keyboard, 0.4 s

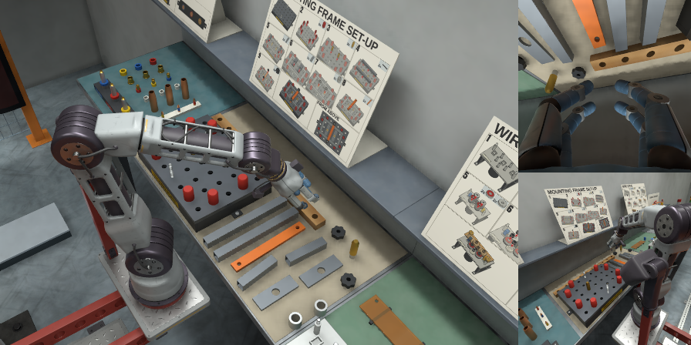R 124 1028 881, 53 82 22, -36 -1 93, 30, tips 19 -23 147, 18 23 147, -18 23 146, -18 -22 146. Base. Camera 1161, 0 73 68, 100 0 0

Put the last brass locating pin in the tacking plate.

> d75 f8 s56 l1
